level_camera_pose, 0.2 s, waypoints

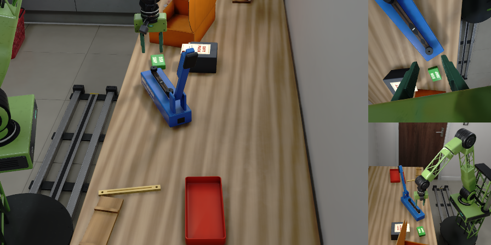R -130 930 1584, 0 100 0, -100 0 -3, 53. Base. Camera 1088, -1 62 78, 100 2 0
R467732646500600500400500497053 B500500500

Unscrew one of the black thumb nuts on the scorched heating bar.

R467736646500600500403500523050
